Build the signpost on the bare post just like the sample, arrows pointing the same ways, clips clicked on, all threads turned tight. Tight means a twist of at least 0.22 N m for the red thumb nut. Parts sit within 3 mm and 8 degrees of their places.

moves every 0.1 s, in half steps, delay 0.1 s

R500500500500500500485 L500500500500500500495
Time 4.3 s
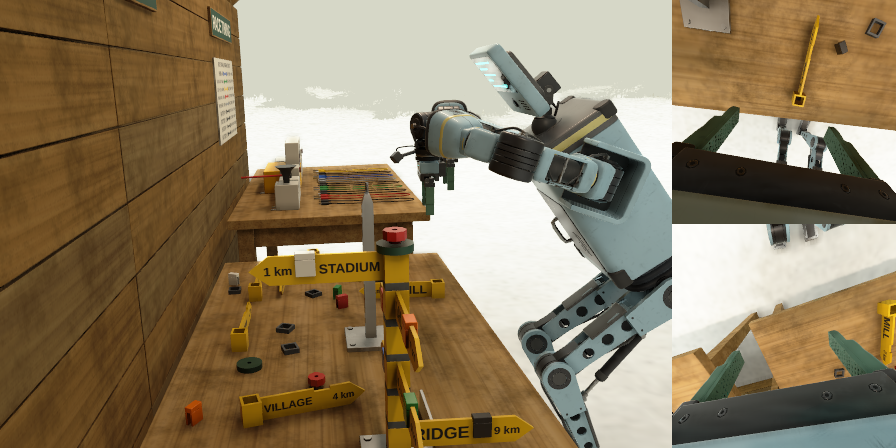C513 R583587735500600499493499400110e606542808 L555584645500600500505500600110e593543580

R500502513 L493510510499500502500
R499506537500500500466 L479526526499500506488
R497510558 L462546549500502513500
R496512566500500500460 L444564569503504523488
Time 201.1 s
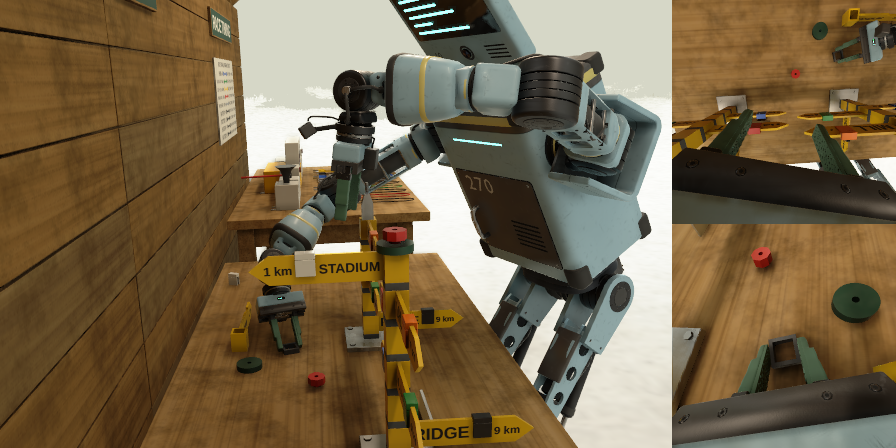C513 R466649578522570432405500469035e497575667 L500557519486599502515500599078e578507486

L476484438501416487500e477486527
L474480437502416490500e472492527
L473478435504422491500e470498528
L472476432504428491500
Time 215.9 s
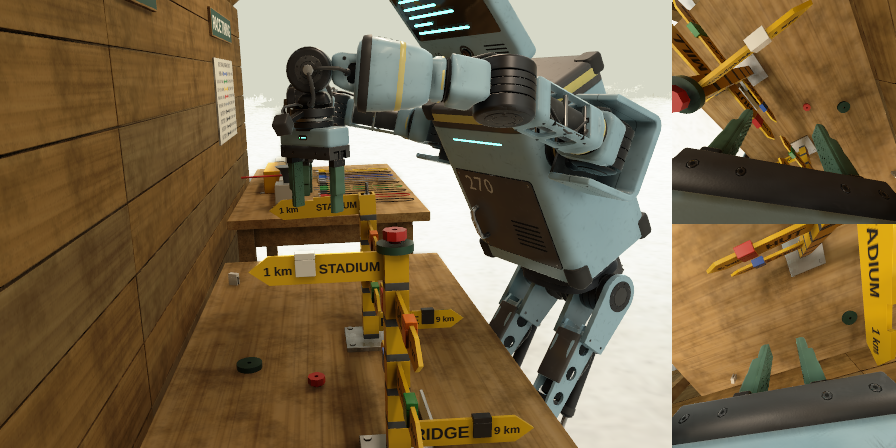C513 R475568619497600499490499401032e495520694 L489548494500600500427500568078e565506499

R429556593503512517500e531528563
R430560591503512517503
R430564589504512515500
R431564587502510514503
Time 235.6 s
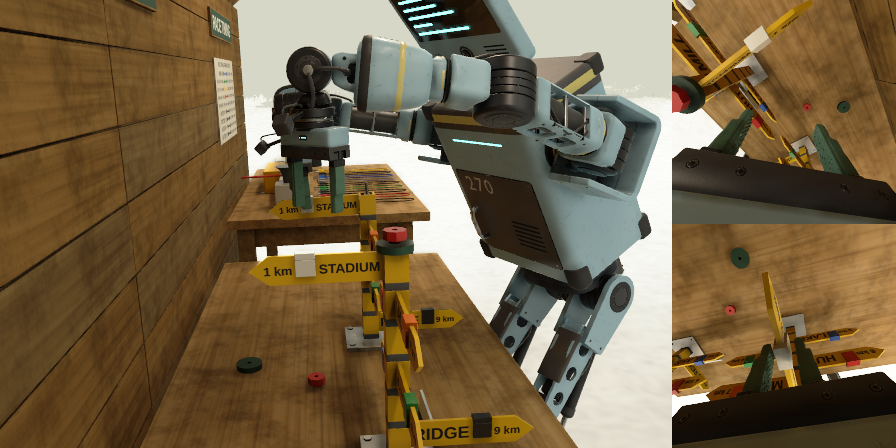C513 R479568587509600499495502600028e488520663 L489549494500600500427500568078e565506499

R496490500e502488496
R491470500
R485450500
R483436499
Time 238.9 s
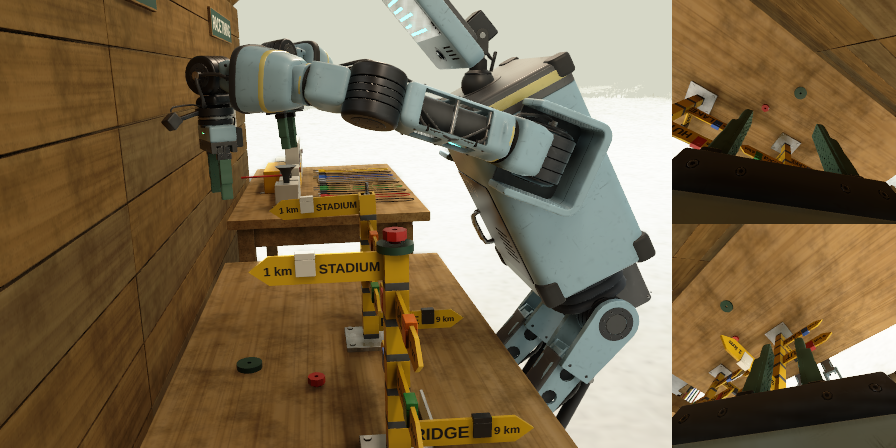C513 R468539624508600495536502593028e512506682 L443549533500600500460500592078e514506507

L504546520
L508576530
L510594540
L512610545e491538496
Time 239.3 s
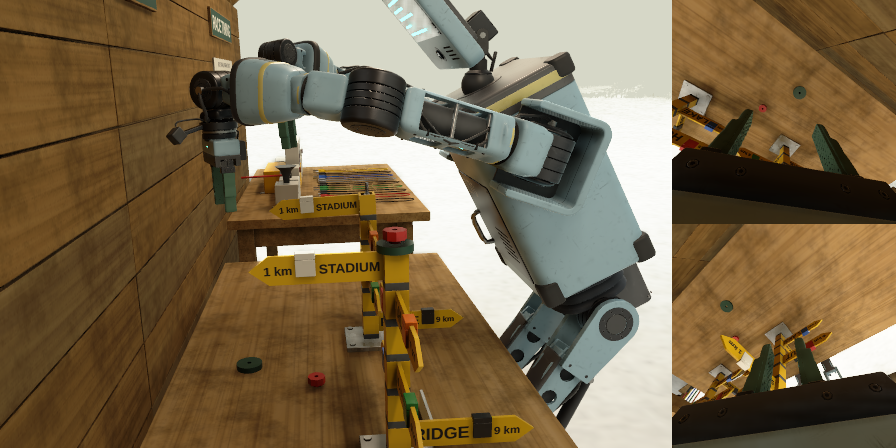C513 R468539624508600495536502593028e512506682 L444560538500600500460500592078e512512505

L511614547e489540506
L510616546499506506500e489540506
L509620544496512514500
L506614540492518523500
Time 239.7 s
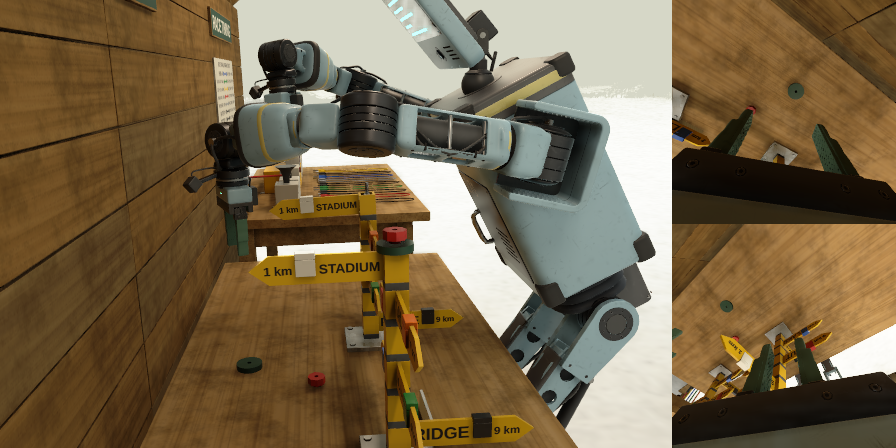C513 R468539624508600495536502593028e512506682 L446583547499600499462500592078e510518506

L507616538491524529500
L505618533491528533500e497534503
L502618525491530538500
L502614519496530538500
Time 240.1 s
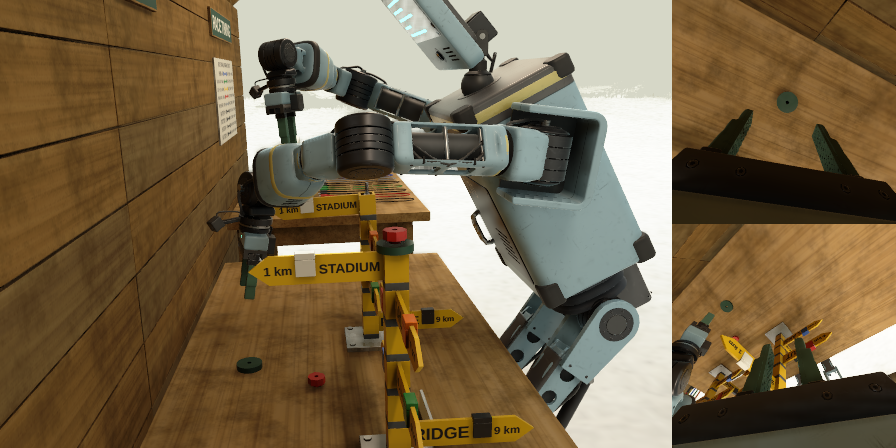C513 R468539624508600495536502593028e512506682 L447611556474597494480501598078e509529507

L505606513498526532500e501570489
L503578508498518523500
L501552503500508515500
L500522500
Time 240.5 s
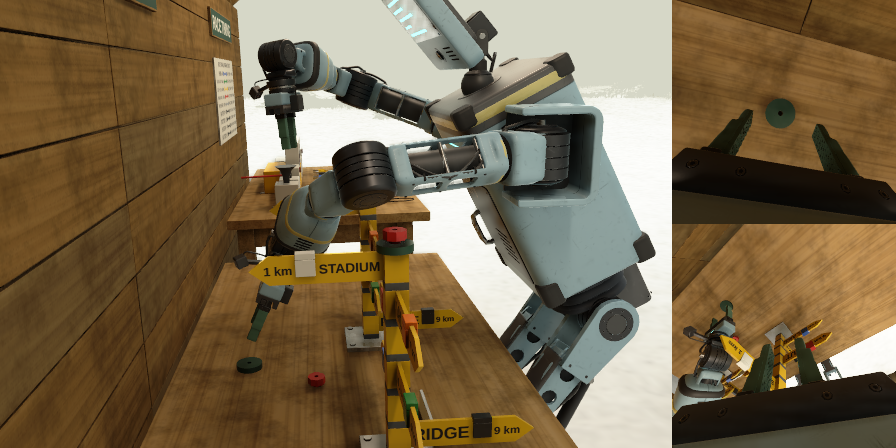C513 R468539624508600495536502593028e512506682 L448630558456590498496500600078e509539506

hold
L498500499
hold
L498504499500502500496
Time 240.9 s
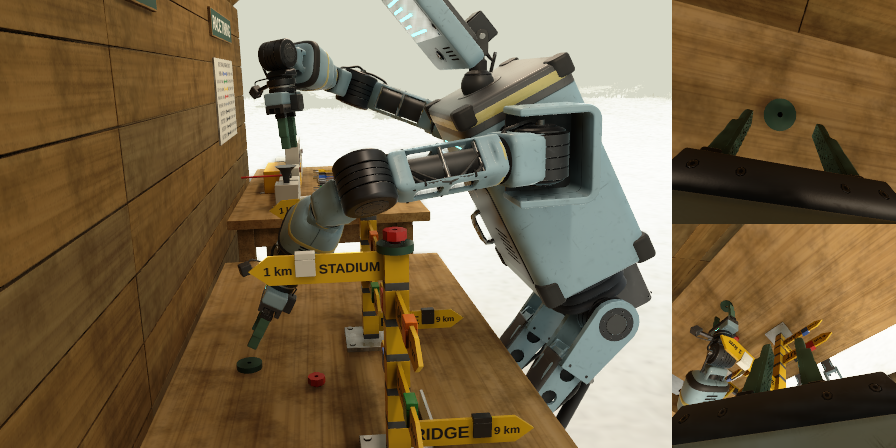C513 R468539624508600495536502593028e512506682 L448633558453588499497500600078e509542506

L495518497
L489538495498500499496
L486550496
L486550498
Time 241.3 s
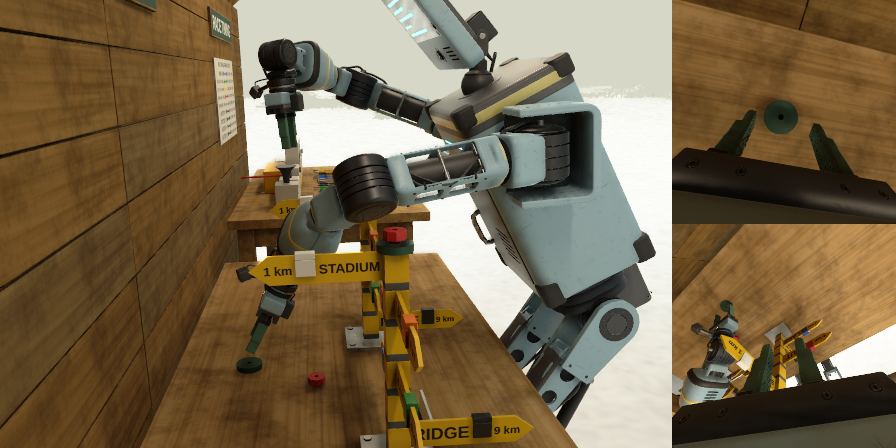C513 R468539624508600495536502593028e512506682 L446638558453588498498501600070e509547508

L487542499
L492532498
L496520500
L497508501e506518496
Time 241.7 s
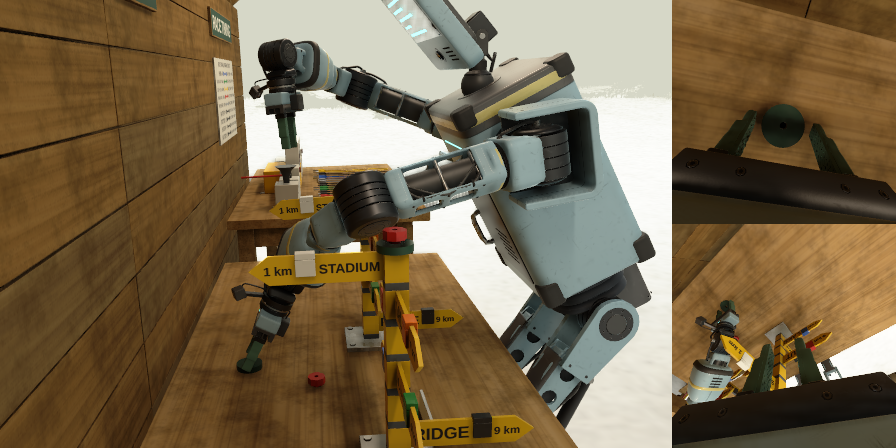C513 R468539624508600495536502593028e512506682 L444647557453588498498501600070e509553511

L498502499
hold
hold
L500500500500500500477
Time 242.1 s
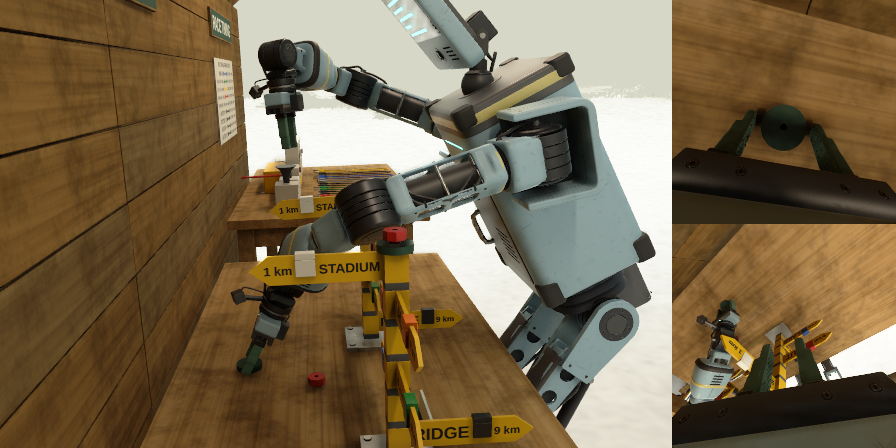C513 R468539624508600495536502593028e512506682 L444647557453588498498501600070e510555510

hold
hold
hold
hold
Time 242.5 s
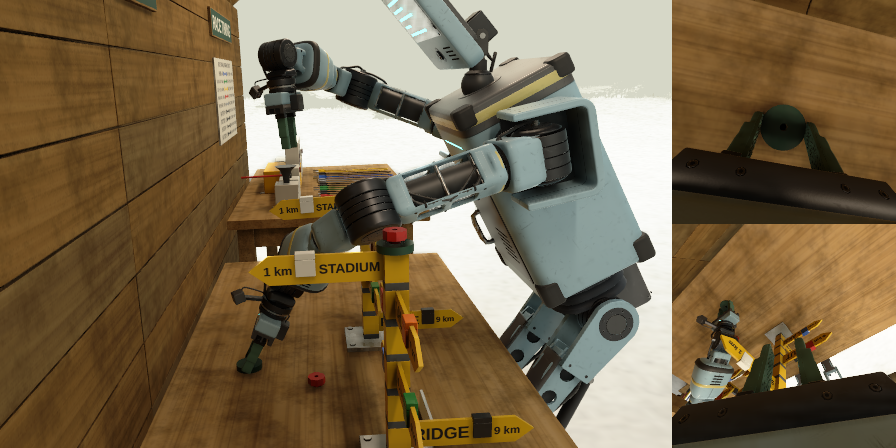C513 R468539624508600495536502593028e512506682 L443647557453588498498501600053e510555510

L502500501500500500492
hold
L500500500
hold
L500496500
L504476502
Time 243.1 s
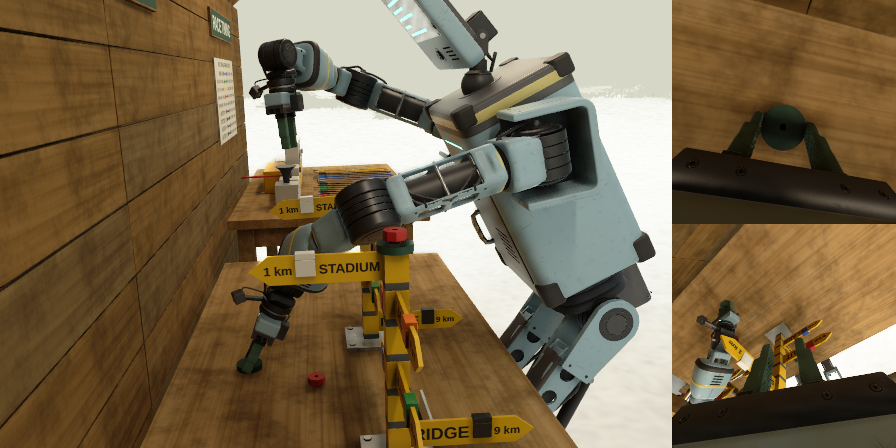C513 R468539624508600495536502593028e512506682 L444647557453588498498501600053e510555510

L506450501500504500500
L517420501501518498500e502438457
L530400503501534494500e505418445
L544384505500548491500e514406436
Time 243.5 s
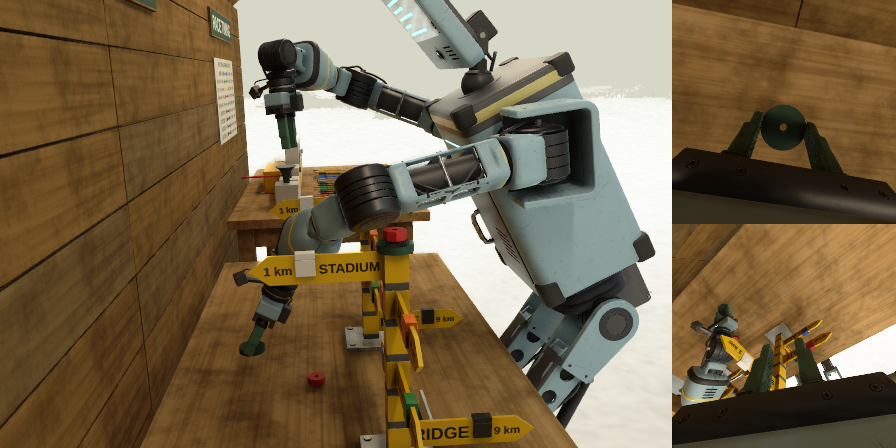C513 R468539624508600495536502593028e512506682 L446635558454589503507500600053e510548505

L561384506498560490500e525406432
L567382507497568492500
L571384508497572492500
L575384510496576494500
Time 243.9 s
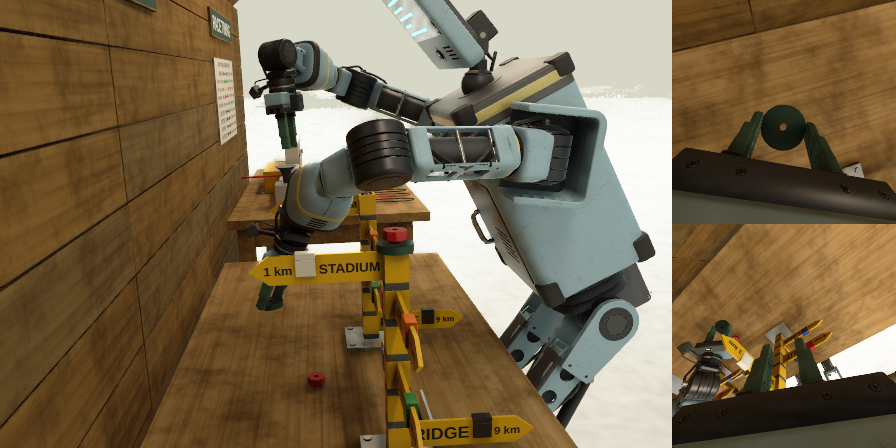C513 R468539624508600495536502593028e512506682 L459610559464591520549501587053e515528491

L576384511495580496500
Re500500500 L579384514497584497500e539456458
L578386516499586497500e531466470
L578390518503586499500e526474477
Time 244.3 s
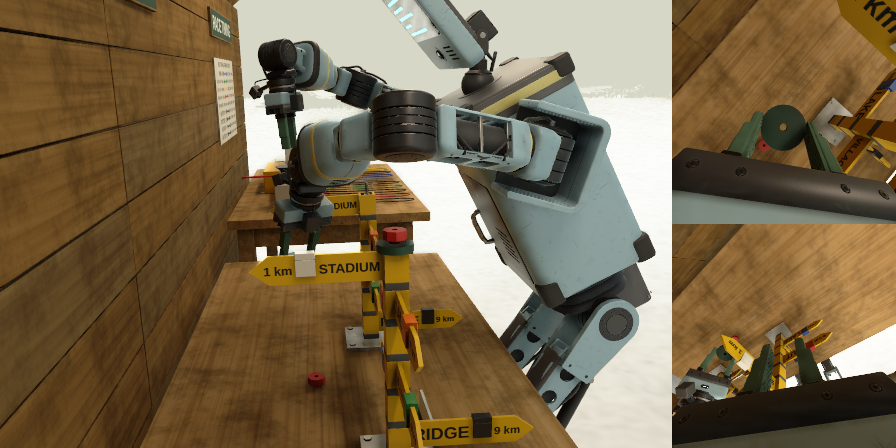C513 R468539624508600495536502593028e512506682 L478582562485593534593501537053e525515479

L576394522504588500500e516478490
L577398529505588498500
L575404532508586497500
L577412544511586496500
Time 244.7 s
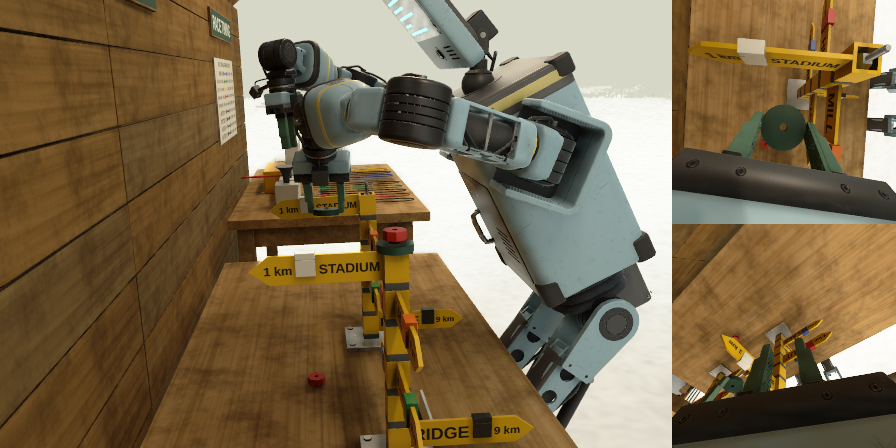C513 R468539624508600495536502593028e512506682 L495560567510592539597500475053e526511479

L580420556511584494500e469482554
L578442575507564494500
L569462589506538496500
L551484576503518497500
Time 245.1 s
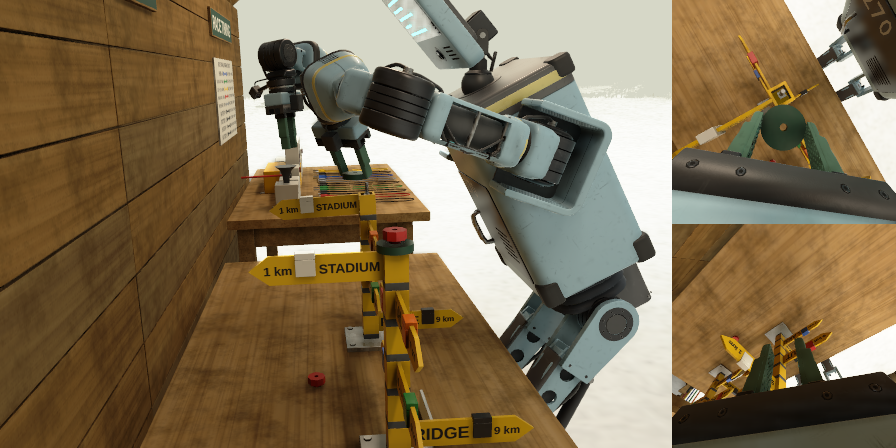C513 R468539624508600495536502593028e512506682 L511547582530589534574500433053e519508491

L531496552e486486540
L514500526
hold
hold
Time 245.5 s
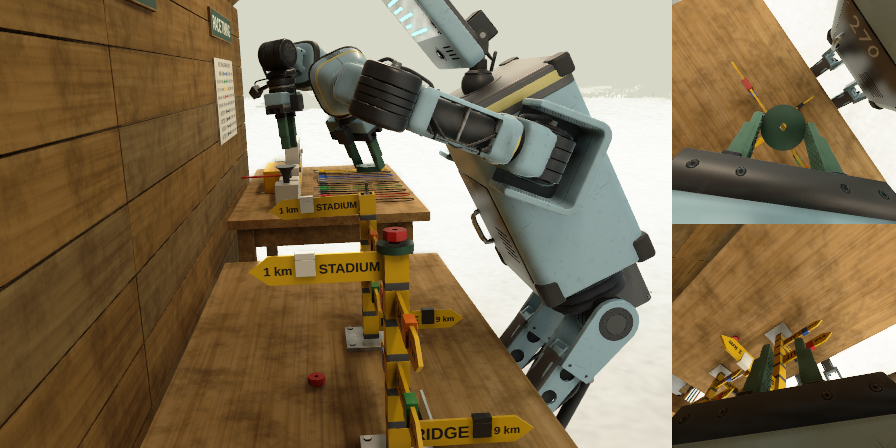C513 R468539624508600495536502593028e512506682 L515546590532588534573500431053e517506497

hold
L495508497
L492518494
L491522491
L493520492497500501500
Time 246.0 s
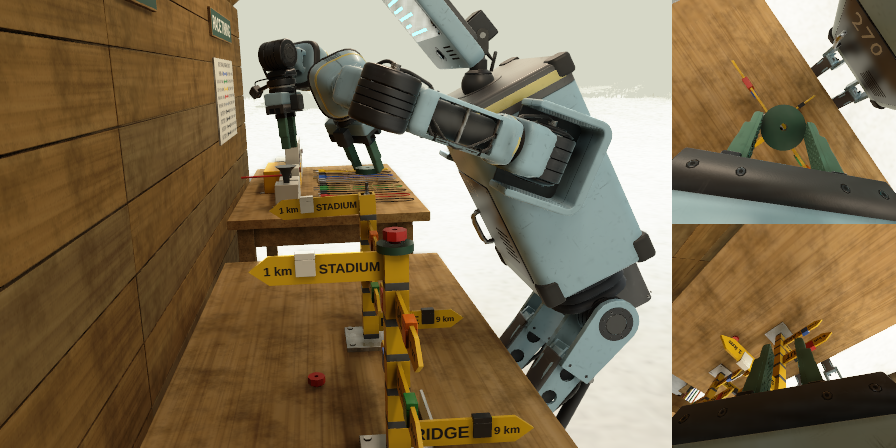C513 R468539624508600495536502593028e512506682 L514548589532588534573500431053e517507496

L495516496
L498512499
L499510502
L500510500
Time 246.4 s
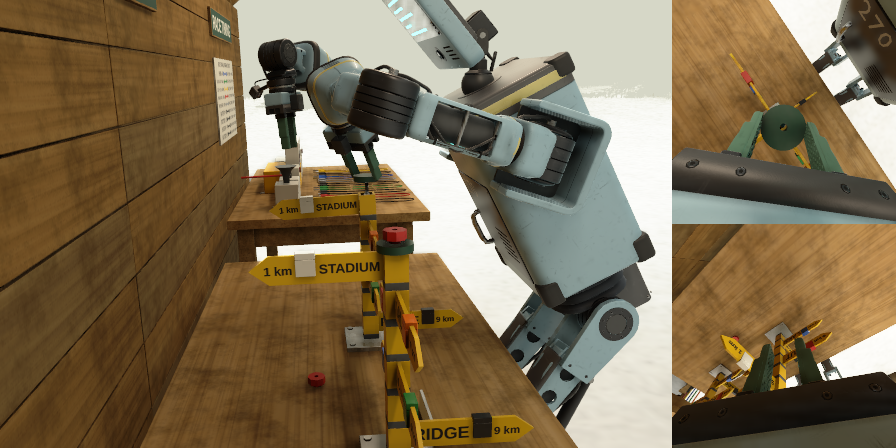C513 R468539624508600495536502593028e512506682 L513552588531589533573500431053e517509496

L500510500
L500510500
L498510499
hold
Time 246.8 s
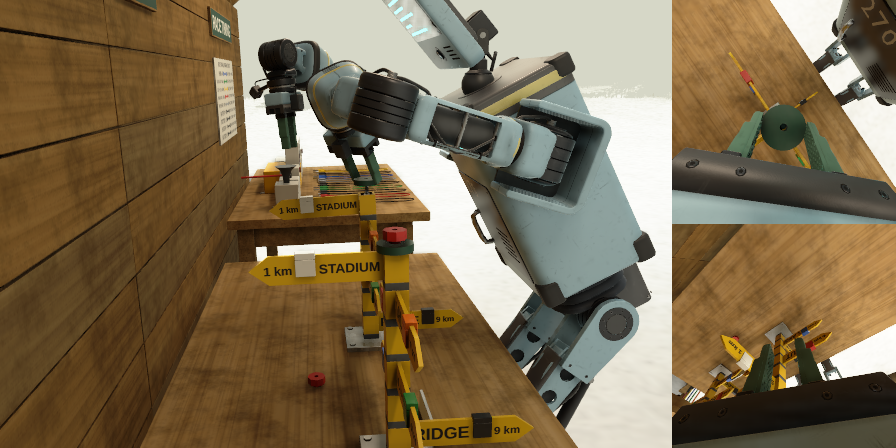C513 R468539624508600495536502593028e512506682 L513554588532589533573500431053e516510496

hold
hold
L498508499
L498516499
L498520499
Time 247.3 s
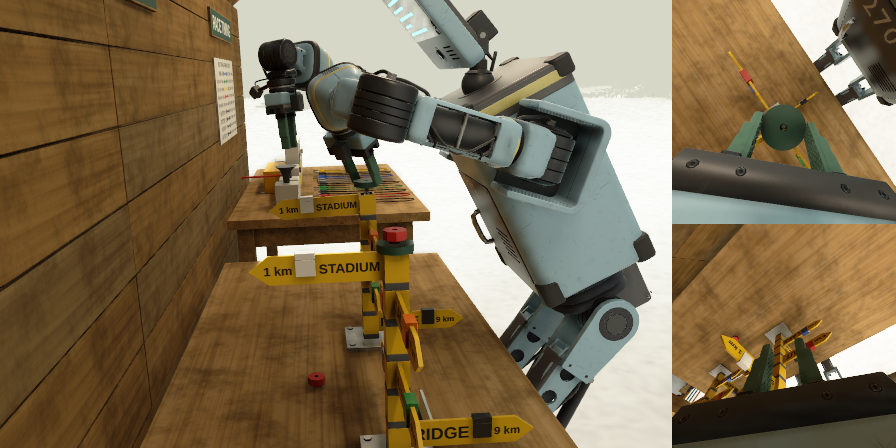C513 R468539624508600495536502593028e512506682 L513556588532589533573500431053e516511496

L498518499e501500498
L498514499e503498495
L498506499
hold
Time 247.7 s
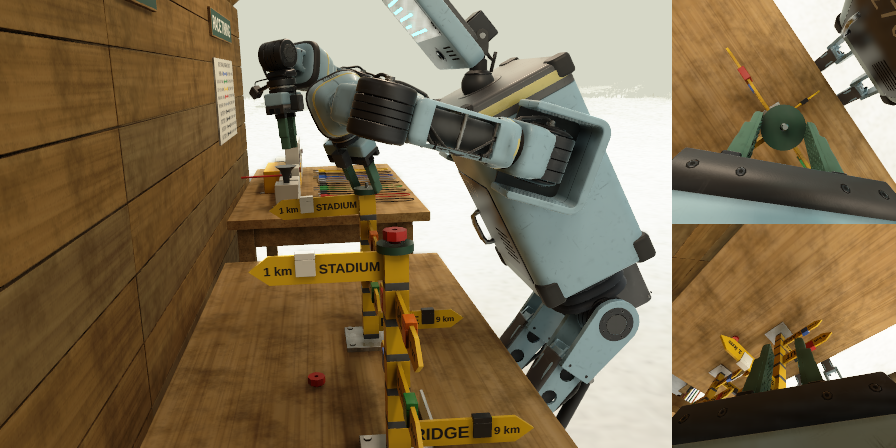C513 R468539624508600495536502593028e512506682 L513559588532589534573500431053e516511496

L498502499
hold
hold
L498502499500500500515
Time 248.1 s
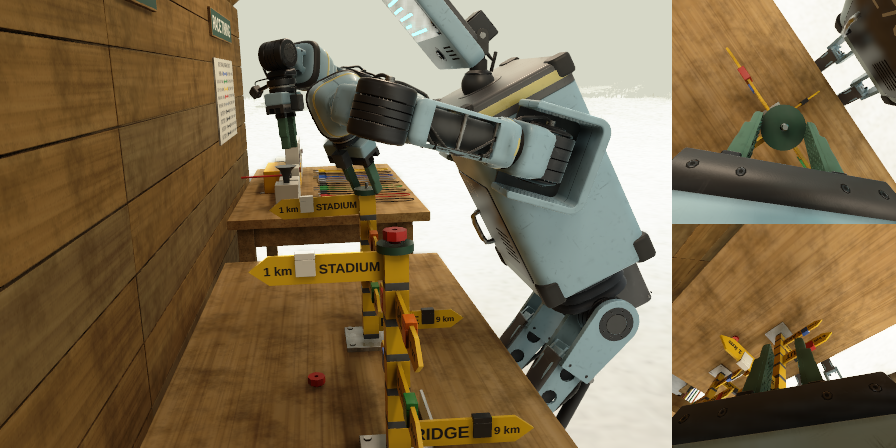C513 R468539624508600495536502593028e512506682 L513559588532589533573500431053e516512496

hold
hold
hold
L501496498
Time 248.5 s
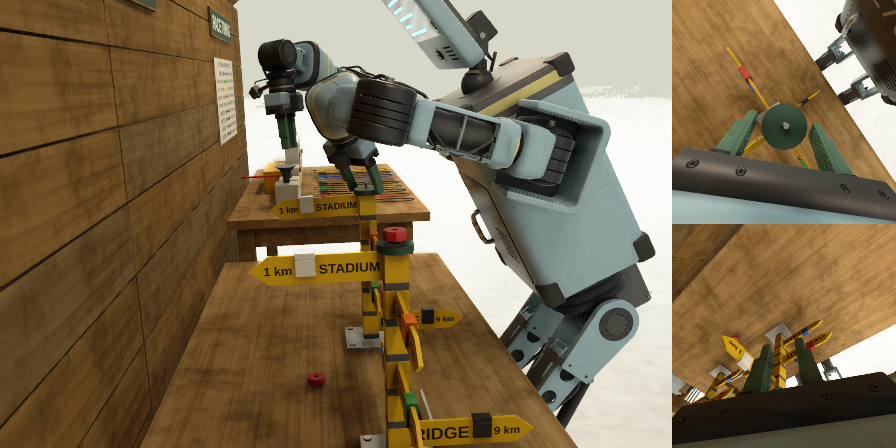C513 R468539624508600495536502593028e512506682 L513559588532589534573500431068e516512496

L493480490
L484460482499498502500
L473448472497490503500
L465452462492478507500
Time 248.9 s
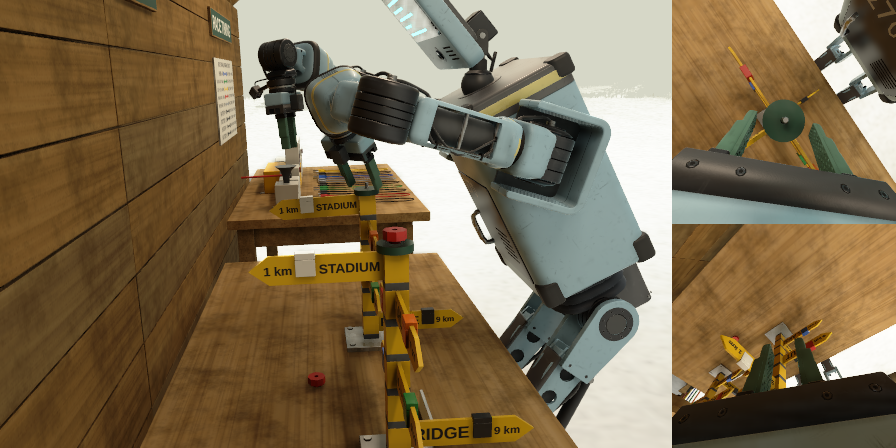C513 R468539624508600495536502593028e512506682 L511555586531589533573500432068e517510494

L454496446482458511500e530468468
L446546431471438515496e533468467
L446584427467428515500e525478474
L453602430464426512497e510488492
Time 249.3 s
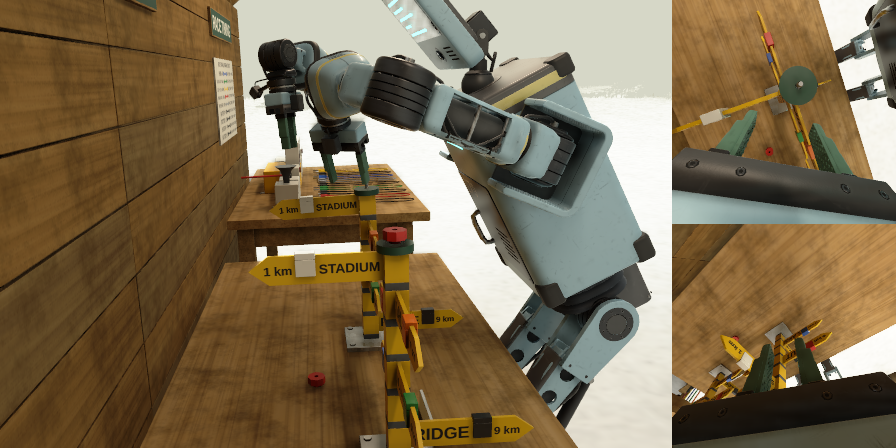C513 R468539624508600495536502593028e512506682 L500556573511596526593499463064e524503487

L462616434463426505500e493500510
L467618438464426501497e483506523
L472618441464426497500e472516538
L475618444465426490500e463534542
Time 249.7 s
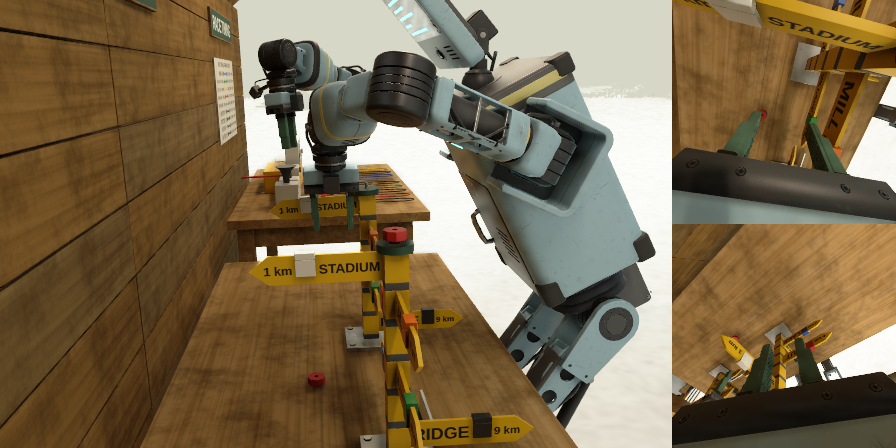C513 R468539624508600495536502593028e512506682 L492581559500600502598500518059e520505492

L478618448467424485500e458550549
L479616451471424482500e461564542
Re500502500 L480616453472424479500e464596530
L477610454478426477497
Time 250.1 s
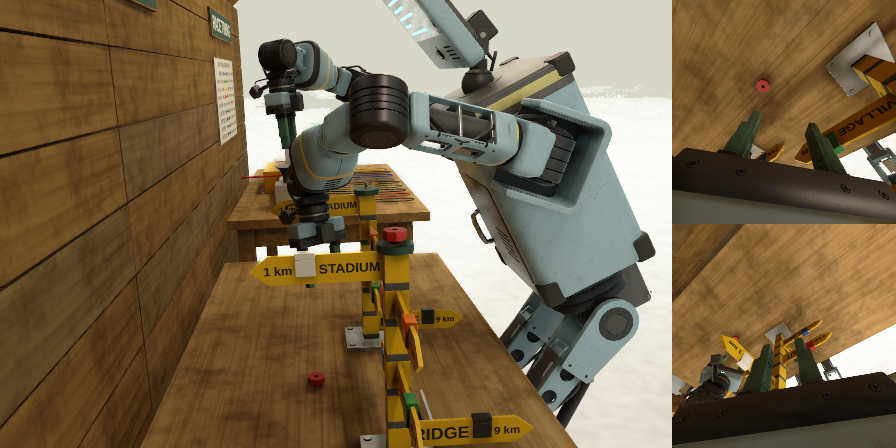C513 R468539624508600495536502593028e512506682 L487606548517597483573499568059e512520500

L473604454482432476500e484612517
L468592459488440479500e491608520
L474574466492456483500
L479550475496474489500
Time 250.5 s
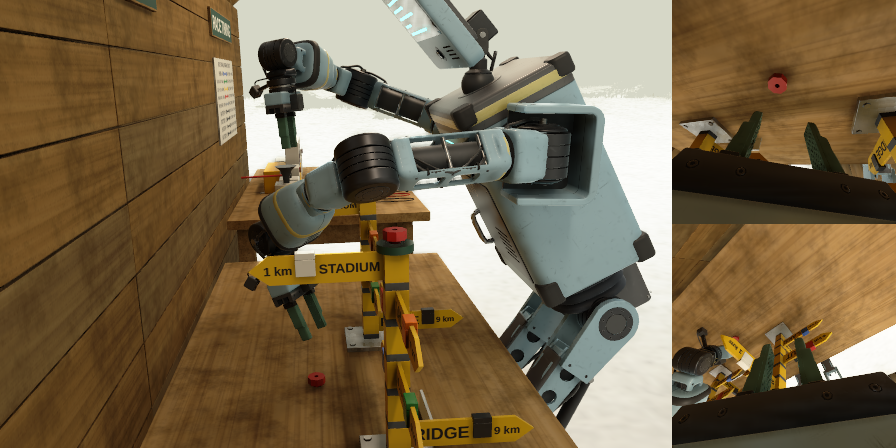C513 R468539624508600495536502593028e512506682 L481628538542590486532500595056e509542505

L486522487
L495508496500498500500
hold
hold
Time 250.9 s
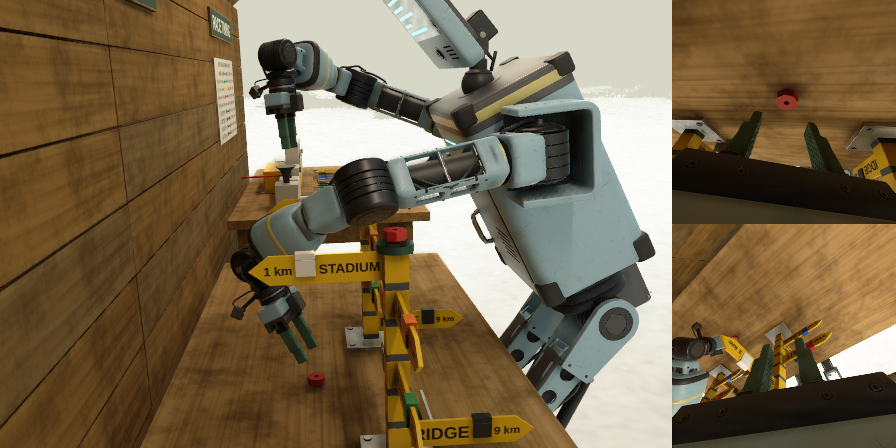C513 R468539624508600495536502593028e512506682 L479632536546588488525500597056e509546506

L504520500499500502496
L509540500501500503492
L513550500
L514548498
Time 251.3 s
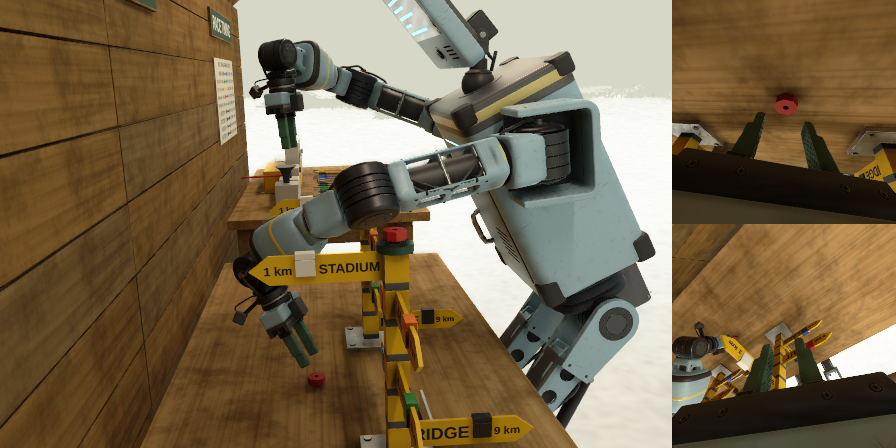C513 R468539624508600495536502593028e512506682 L480638536545589488525500597048e510550506

L512544499
L507534499
L504520500
L503508499
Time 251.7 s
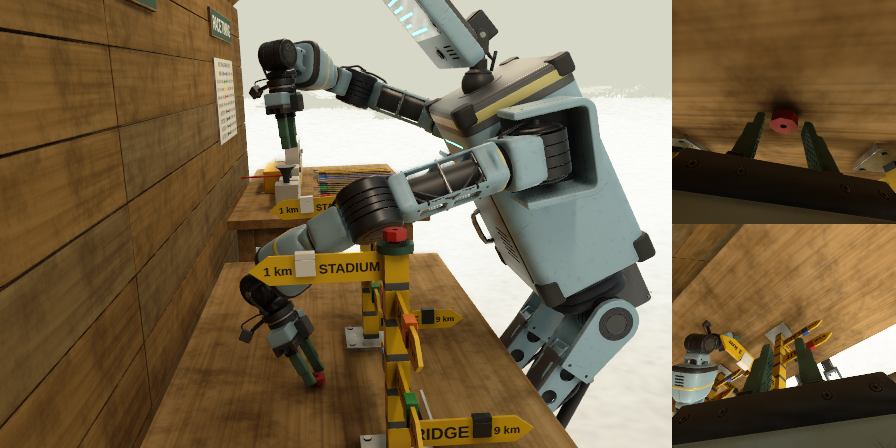C513 R468539624508600495536502593028e512506682 L482646535545589488525500597048e511554507

Le497494503
hold
hold
L500500500500500500481
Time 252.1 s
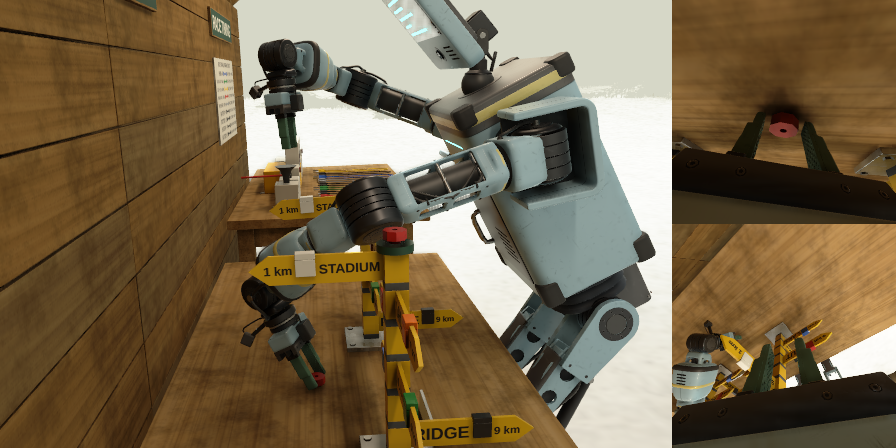C513 R468539624508600495536502593028e512506682 L483647535545589488525500597048e510554508

L500500500
hold
hold
hold
L500500500500500500496
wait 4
L497478501
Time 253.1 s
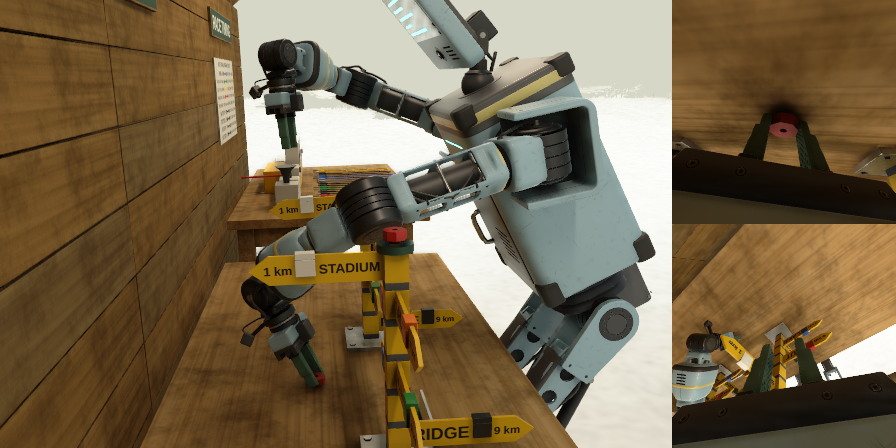C513 R468539624508600495536502593028e512506682 L483647535545589488525500597033e510554508

L495450502
L491420505500496500500
L494400508498492499500e497436477
L499384517499488497500e498426479
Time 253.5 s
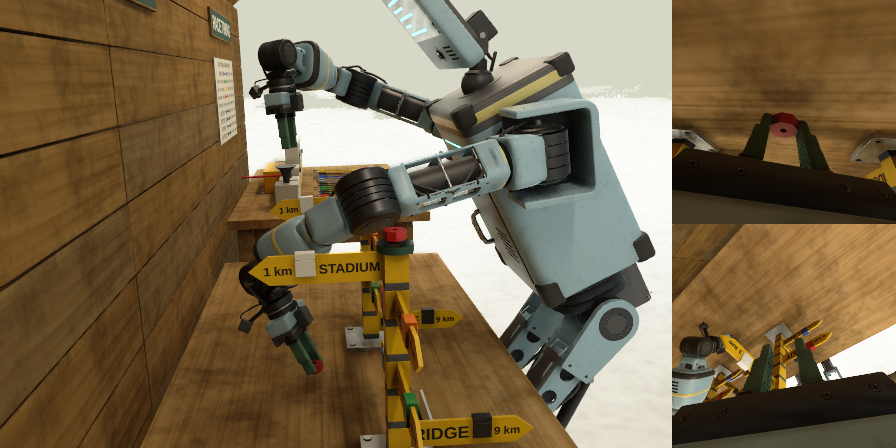C513 R468539624508600495536502593028e512506682 L481635536545589489523500597033e510544503

L506376525499484497500e504424478
L514374533501480498500e509426476
L522378539501476498500e513428477
L526380545501470498500e512432483
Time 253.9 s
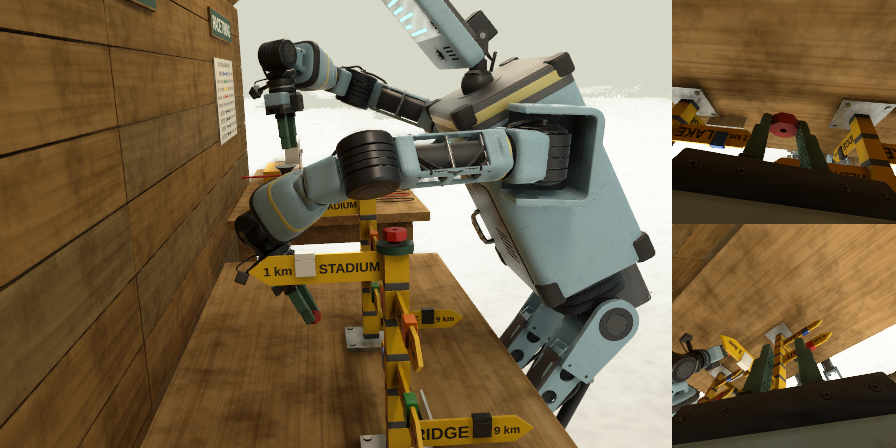C513 R468539624508600495536502593028e512506682 L483611541546589494513500599033e511531499

L529384551499468497500
L532382554501466498500
L533386557501464498500e520438489
L534388560500464500500e521434497
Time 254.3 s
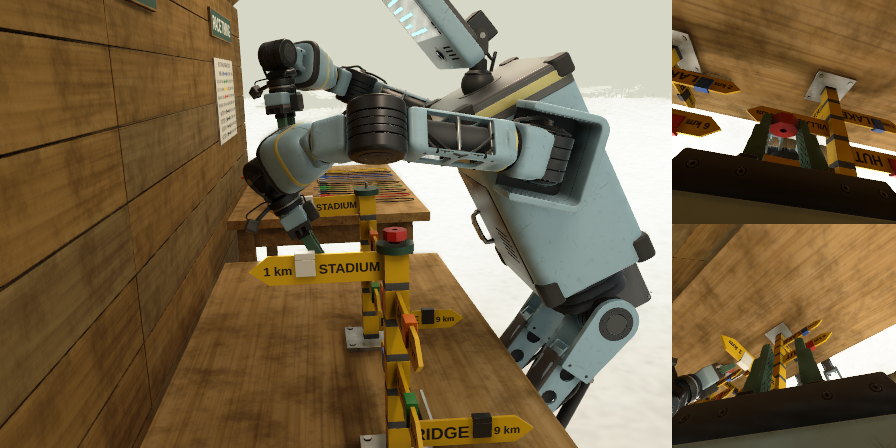C513 R468539624508600495536502593028e512506682 L490583553547588506486500599033e516513495

L534390564500464500500e522438501
L537394568500468500500e520442509
L537400572500474500500
L542422581500486500500e500468533
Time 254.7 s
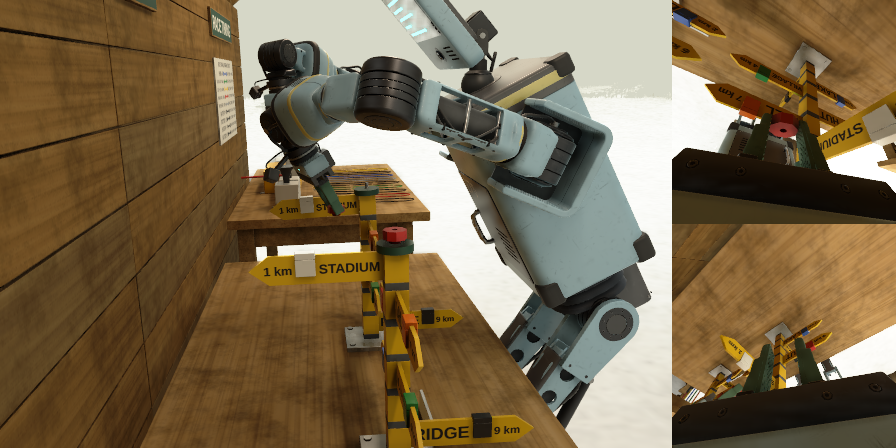C513 R468539624508600495536502593028e512506682 L498559567543589517462500593033e520500497

L546444587e490486542
L537472572e485502537
L526494549e486510525
L513500524e491512511
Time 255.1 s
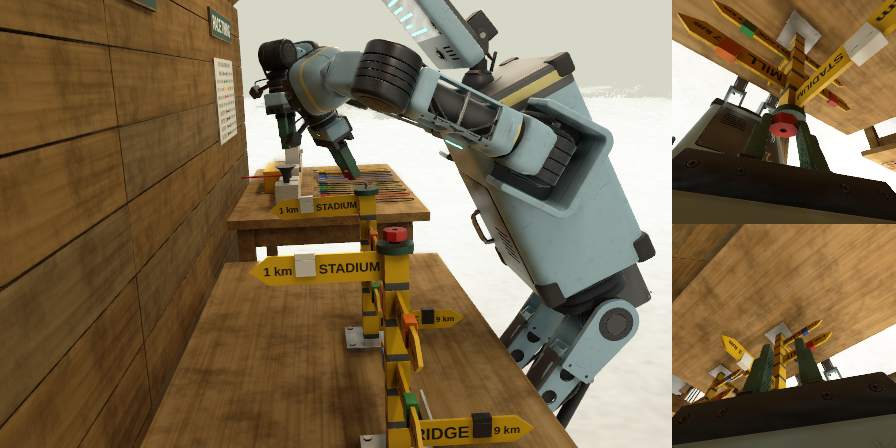C513 R468539624508600495536502593028e512506682 L506549582542589519459501591033e518499504

L504500506
L500502500
hold
L502502501
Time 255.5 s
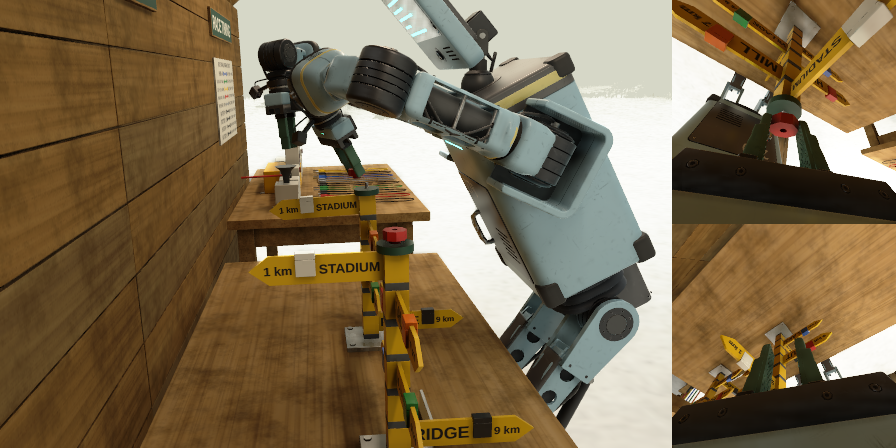C513 R468539624508600495536502593028e512506682 L508549585542589519459500591033e517500505

L509504504
L520506509499498502500
L525506514
L524508511
